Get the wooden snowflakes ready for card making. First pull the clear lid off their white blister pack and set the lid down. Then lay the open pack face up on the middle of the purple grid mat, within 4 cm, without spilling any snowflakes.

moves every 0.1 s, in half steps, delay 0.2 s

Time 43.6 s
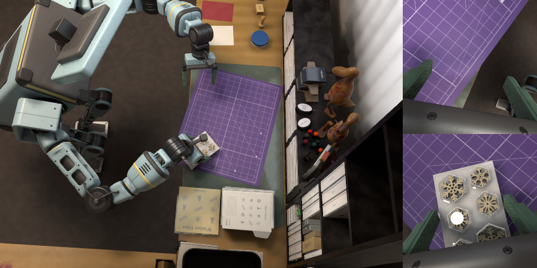C569 R508879378539586533565500424094e424851320 L507864440498588452402490485104e458837522

R512502579502464499500e543498548 L522514502494516496500
R514502578500464500500e544502556 L520514503494516496500
R515504580500464500500e544500562 L520514501494516496500
R515502582499464498500 L522512501494516496500
R513506576499466498500 L522514501496516495500
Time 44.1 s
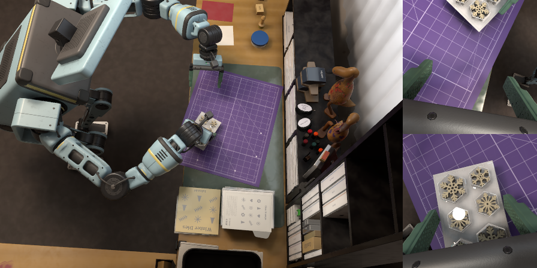C569 R512879399525586545587500451094e436852333 L513868440494585448400494502104e459840517

R512510568500472500500 L522514502496516495500
R508522550500484500500 L517512500497514497500
R505530530 L513508500497510497500
R502528512 L511506500497508497500
R500518504 L509506501497508497500
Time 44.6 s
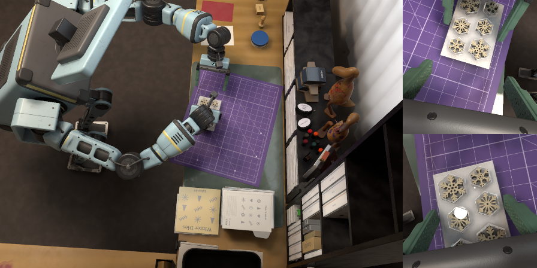C569 R515882419512586550597500477094e446852350 L518872441489583445402498517104e460840510

R500508500500500500500 L506504500
R500506500 L502502499
hold
hold
hold
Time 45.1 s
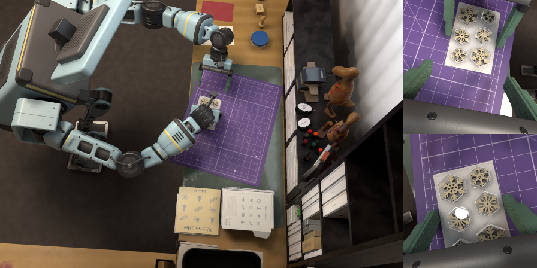C569 R516886420512586550597500477094e446854352 L520873441487582444403500522104e460840506

L496512482
L491524463
L488536451
L489542453
L491544465
L495538481
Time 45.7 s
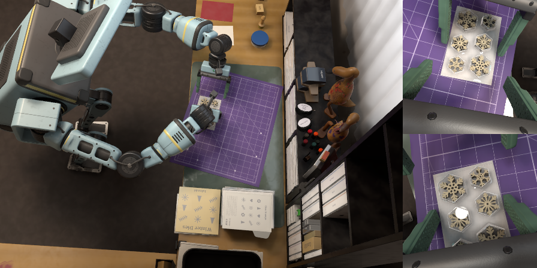C569 R516886420512586550597500477094e446854352 L519877434487582444403500522104e459843503

L500528494
L502518499
L500510500
hold
hold
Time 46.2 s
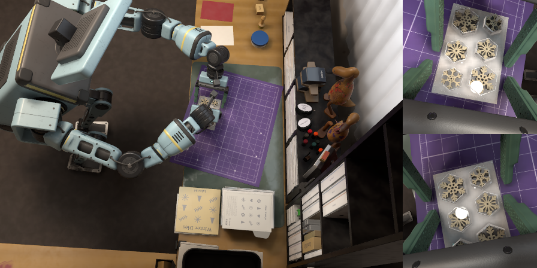C569 R516886420512586550597500477094e446854352 L517886429487582444403500522104e459847500

R500508500 L500502500
L500496500
L500494500
hold
hold
L502500499500500500496
